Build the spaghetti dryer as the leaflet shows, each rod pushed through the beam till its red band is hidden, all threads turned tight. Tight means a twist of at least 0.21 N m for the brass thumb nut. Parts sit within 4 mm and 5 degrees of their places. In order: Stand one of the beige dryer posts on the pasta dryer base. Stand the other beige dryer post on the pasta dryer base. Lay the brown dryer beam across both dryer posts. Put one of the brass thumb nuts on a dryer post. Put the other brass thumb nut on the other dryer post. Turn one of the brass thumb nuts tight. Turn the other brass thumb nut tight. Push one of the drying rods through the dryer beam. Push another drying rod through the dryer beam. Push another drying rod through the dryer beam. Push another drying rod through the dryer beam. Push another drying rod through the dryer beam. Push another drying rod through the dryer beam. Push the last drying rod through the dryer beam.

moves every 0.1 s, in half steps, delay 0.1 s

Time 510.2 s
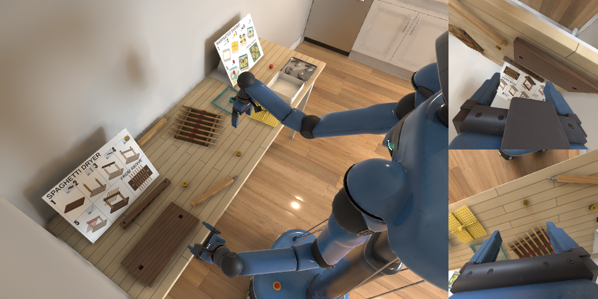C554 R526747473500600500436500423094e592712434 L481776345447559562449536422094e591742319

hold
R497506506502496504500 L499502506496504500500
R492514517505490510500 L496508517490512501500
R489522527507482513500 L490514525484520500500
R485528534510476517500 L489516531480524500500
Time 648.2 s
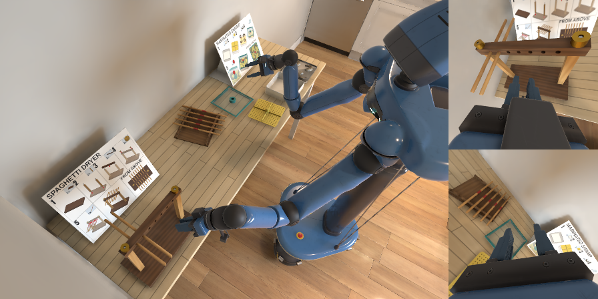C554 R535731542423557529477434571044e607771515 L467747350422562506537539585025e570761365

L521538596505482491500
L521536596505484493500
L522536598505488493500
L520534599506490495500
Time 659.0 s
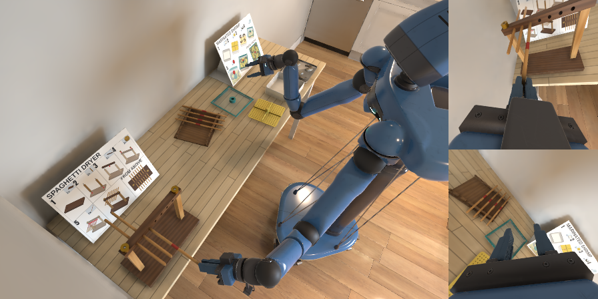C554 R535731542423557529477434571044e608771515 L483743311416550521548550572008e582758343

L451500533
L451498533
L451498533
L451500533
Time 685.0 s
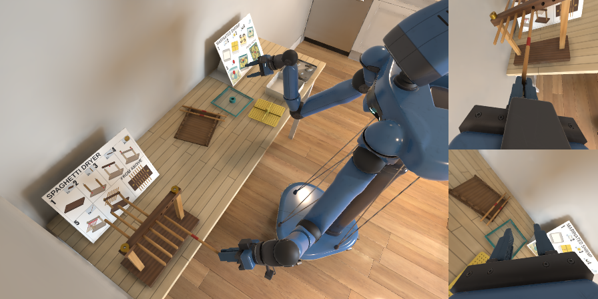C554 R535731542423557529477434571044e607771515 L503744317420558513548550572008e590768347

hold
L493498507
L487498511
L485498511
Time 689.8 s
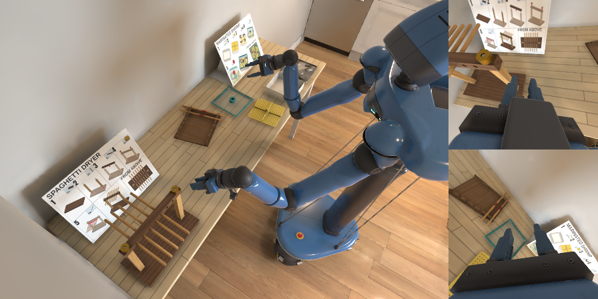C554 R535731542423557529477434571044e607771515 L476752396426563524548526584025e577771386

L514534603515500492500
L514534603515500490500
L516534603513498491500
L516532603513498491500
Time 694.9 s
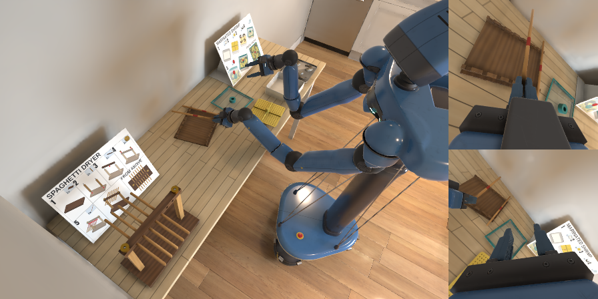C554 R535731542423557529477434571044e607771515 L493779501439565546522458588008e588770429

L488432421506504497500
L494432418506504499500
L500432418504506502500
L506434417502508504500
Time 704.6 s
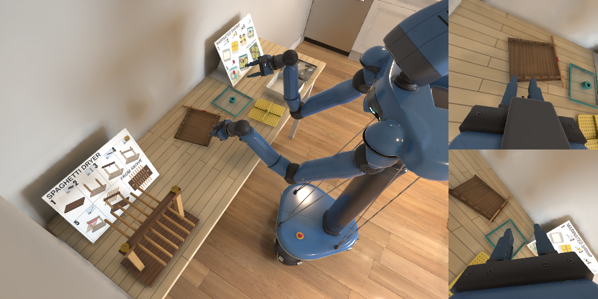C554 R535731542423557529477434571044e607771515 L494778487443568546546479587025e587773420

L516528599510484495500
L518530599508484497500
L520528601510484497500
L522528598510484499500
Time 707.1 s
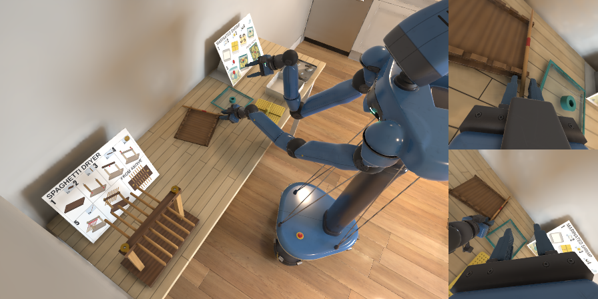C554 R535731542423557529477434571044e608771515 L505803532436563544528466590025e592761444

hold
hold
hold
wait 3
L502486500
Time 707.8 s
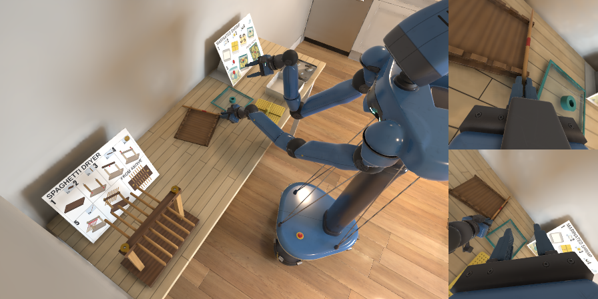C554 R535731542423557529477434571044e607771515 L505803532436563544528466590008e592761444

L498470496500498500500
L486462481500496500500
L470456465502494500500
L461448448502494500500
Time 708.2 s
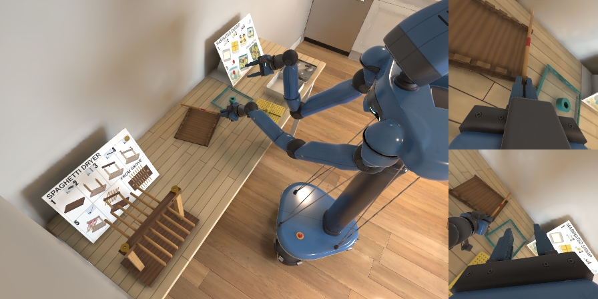C554 R535731542423557529477434571044e607771515 L500794527434563542525465590008e591762442

L458438436502494500500
L459434428504494498500
L462432423504494498500
L466432423502496500500
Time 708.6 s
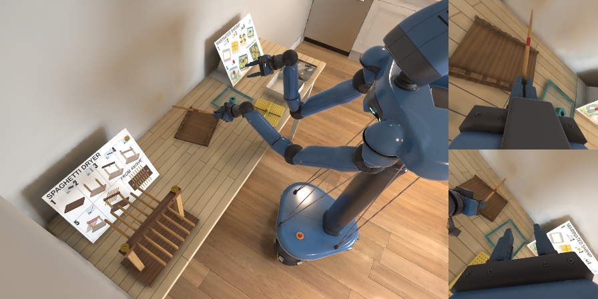C554 R535731542423557529477434571044e607771515 L492779511434562541521463590008e587765435

L472434420502496502500
L478436418
L482436417502500502500
L488434417500502504500
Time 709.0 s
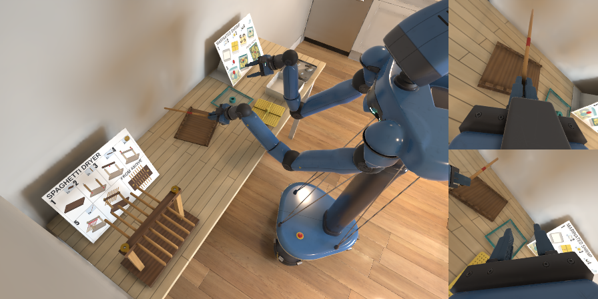C554 R535731542423557528477434571044e608771515 L487765493432561542521461590008e584767428

L494436414500502504500
L500438412501502506500
L503440411499502506500
L508442413497504506500
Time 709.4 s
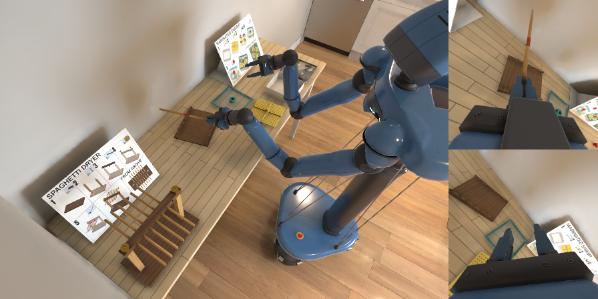C554 R535731542423557528477434571044e608771515 L487753475431558543523462590008e582769420

L512442412497504508500
L515444410497504510500
L517446408495504511500
L521448408493504513500
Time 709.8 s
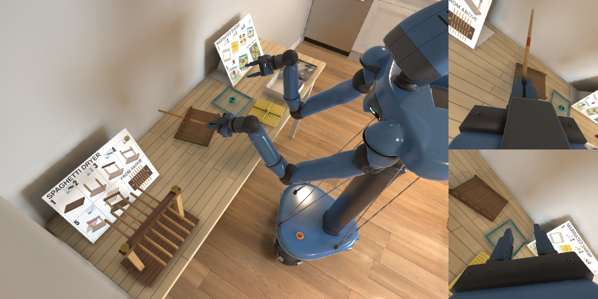C554 R535731542423557528477434571044e608771515 L490741456428554543529467590008e580771412

L523450407491506513500
L525454407489506513500
L527454407487504515500
L527456405486502517500
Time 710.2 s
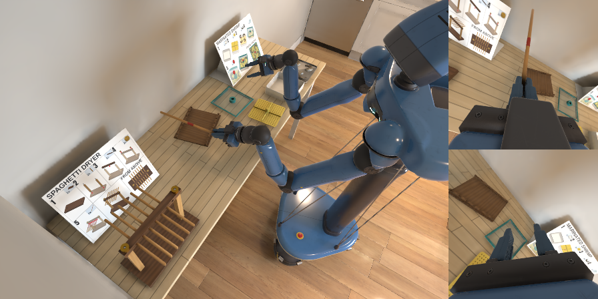C554 R535731542423557529477434571044e608771515 L496730435424549542536478591008e578772402

L527460403484502518500
L527462403481502516500
L525464401481500516500
L522468397480498518500
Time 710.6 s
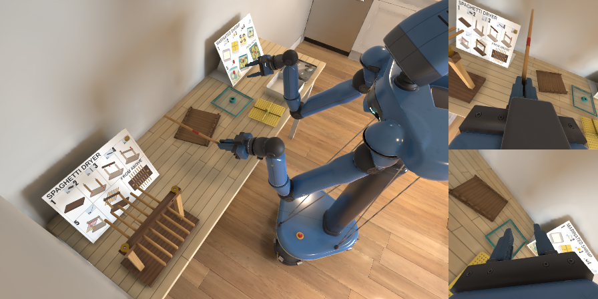C554 R535731542423557528477434571044e608771515 L502722413418544537539495592008e576771391

L520472396475498516500
L518476394475498514500
L516480394475496514500
L514488392473496511500
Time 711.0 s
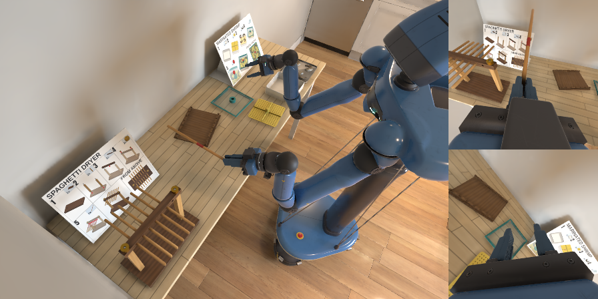C554 R535731542423557528477434571044e608771515 L506717390413540528537517591008e577770378

L514494390473496507500
L512502390474496504500
L512510392474498502500
L512522394476498498500
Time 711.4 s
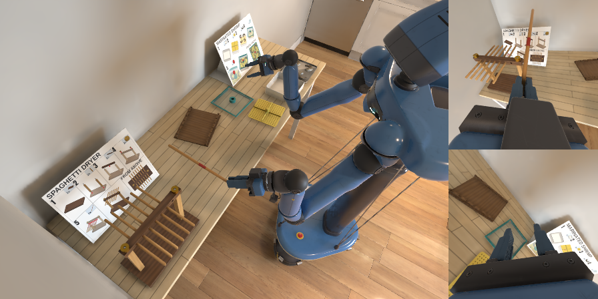C554 R535731542423557528477434571044e608771515 L509717366411542518534536587008e580770364

L514534398477500494500
L517544404479502492500
L519552406483502490500
L522560412485504489500
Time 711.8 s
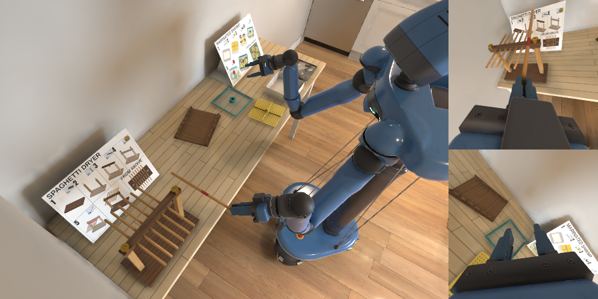C554 R535731542423557528477434571044e608771515 L513728341414550512539548579008e588771355

L520566420487506487500
L512568435489506487500
L500566456493506489500
L485542485495504494500
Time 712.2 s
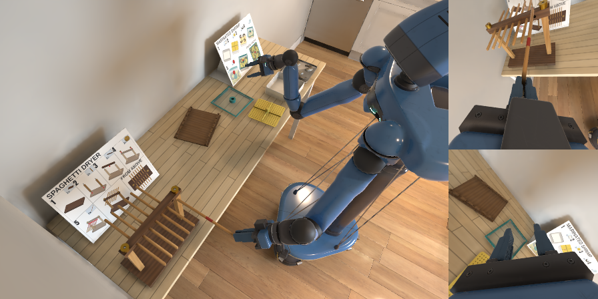C554 R535731542423557529477434571044e607771515 L515741329419558512547550573008e595774353

L473514509498502498500
L481502512
hold
hold
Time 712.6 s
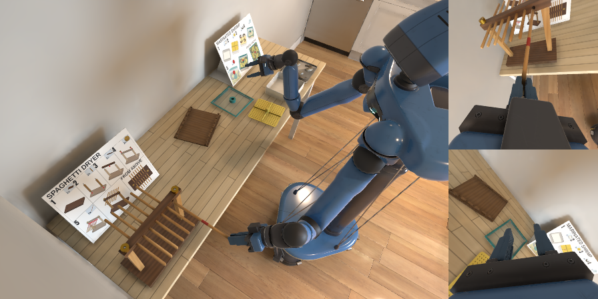C554 R535731542423557529477434571044e607771515 L511744330420558512548550572008e594774354

L502498500
L500498502
L495498507
L489498511
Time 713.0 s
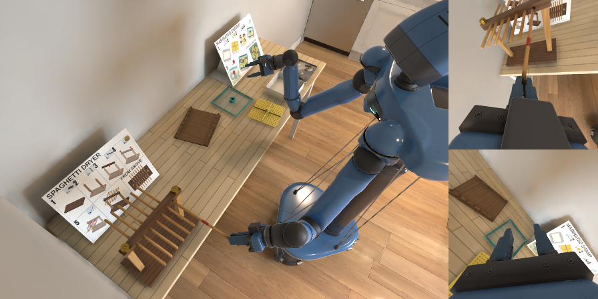C554 R535731542423557529477434571044e608771515 L511743331420558512548550572008e593774354

L487498513
L487498511
L487500509
L487500507
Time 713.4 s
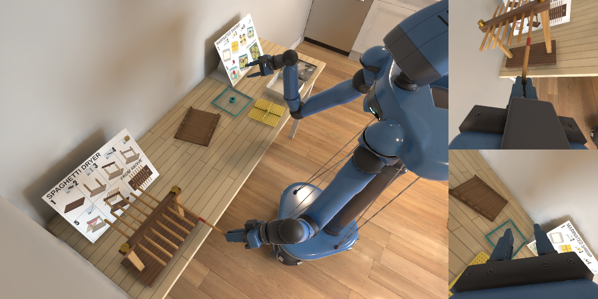C554 R535731542423557529477434571044e607771515 L508743333420559512548550572008e591774356

L492498505
L498498502
hold
hold
L483500512
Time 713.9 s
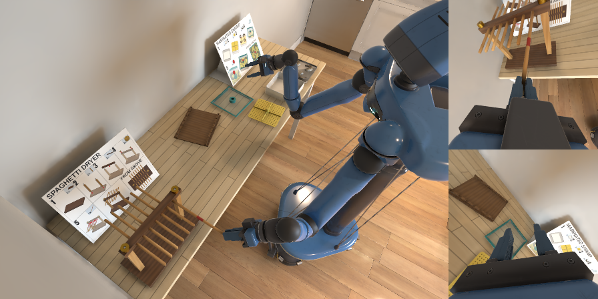C554 R535731542423557529477434571044e607771515 L507743334420559512548550572008e591773356

L464500524
L455500530
L451498533
L451500533
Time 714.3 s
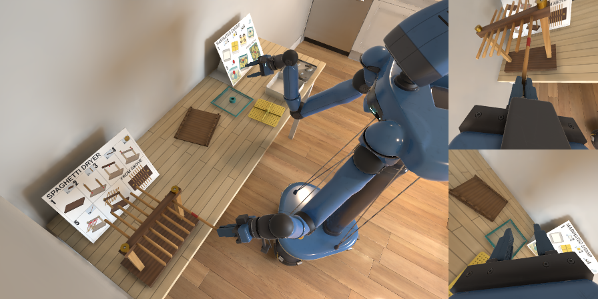C554 R535731542423557529477434571044e608771515 L497744340420558513548550572008e586772359

L453500531
L453500531
L451498533
L451498533
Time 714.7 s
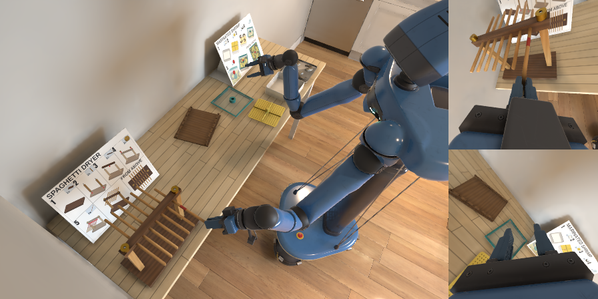C554 R535731542423557529477434571044e608771515 L488744346420559513548550572008e580769363

L453500531
L462500526
L474498519
L485498511
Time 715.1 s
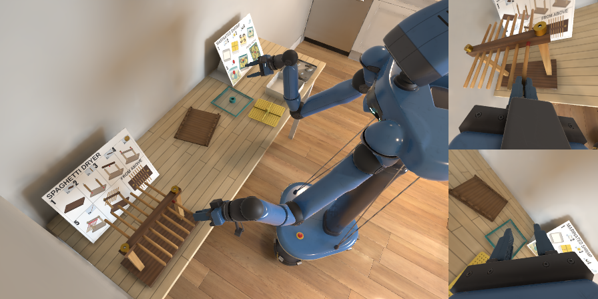C554 R535731542423557529477434571044e607771515 L478744352420558512548550572008e576767367

hold
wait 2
L502498500500500500510
hold
hold
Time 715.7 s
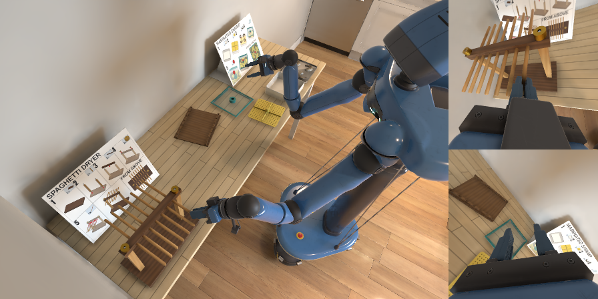C554 R535731542423557529477434571044e607771515 L477744353420559512548550572008e576767367

hold
L508492501
L518476504
L533460507500500500521
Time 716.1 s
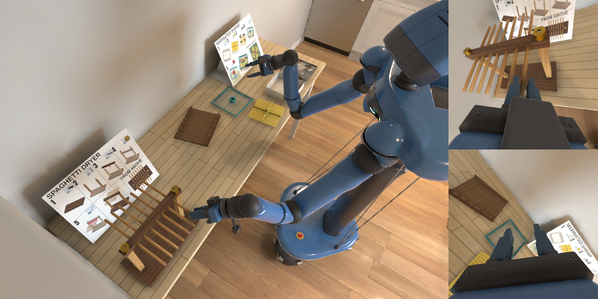C554 R535731542423557529477434571044e608771515 L479741354420558512548550572018e576766367

L547452508
L555450507
L557450507
L551456507
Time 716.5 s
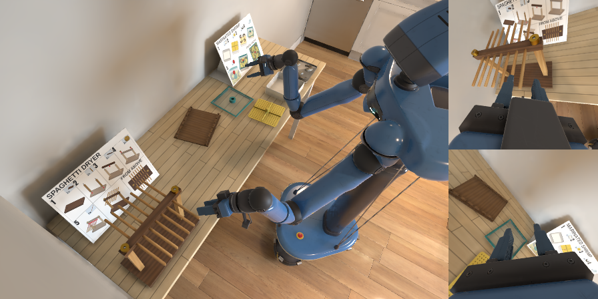C554 R535731542423557529477434571044e608771515 L490730355420558512547550572039e575765364

L539466506
L524478504
L510490501
hold
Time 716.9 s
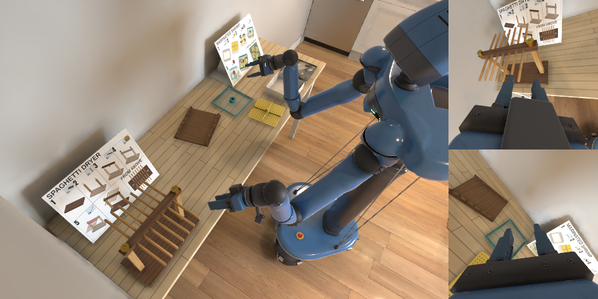C554 R535731542423557529477434571044e608771515 L496725356420558512548550572039e574764363

hold
hold
hold
hold
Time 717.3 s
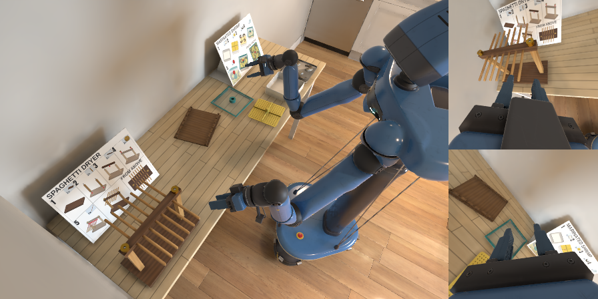C554 R535731542423557529477434571044e607771515 L496725356420559512548550572039e574764363

hold
hold
hold
hold
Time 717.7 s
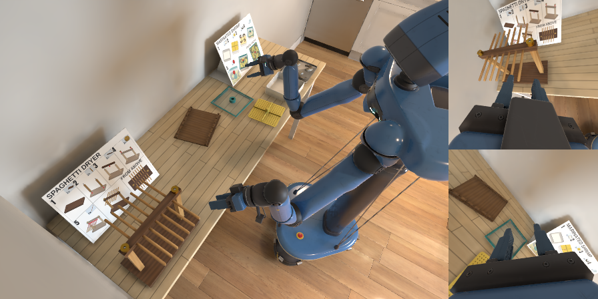C554 R535731542423557529477434571044e607771515 L496725356420559512548550572039e574764363

L502500500
done
